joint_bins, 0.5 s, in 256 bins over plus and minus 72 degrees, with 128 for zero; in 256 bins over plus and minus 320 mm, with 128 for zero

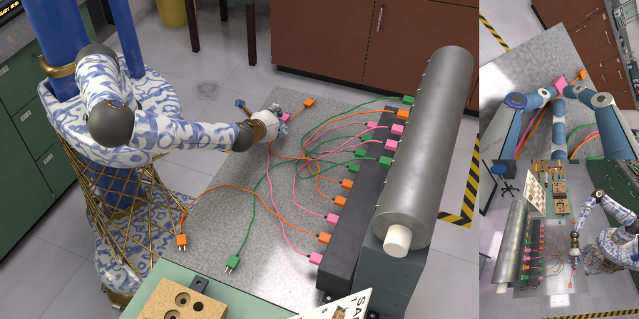R joints 25 75 61 114 3 24 -44, 355 362 830, -33 81 -49, 71 55 43, 11, tips 0 -13 147, 13 7 147, -11 6 147. Torso joints 493. Base. Camera 1103 -331 1754, -55 40 -73, 64 77 -6

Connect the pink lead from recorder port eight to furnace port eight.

126 131 126 125 127 128 127 28 128 126 128 129 129 128 127 129 128 128 128 128 128
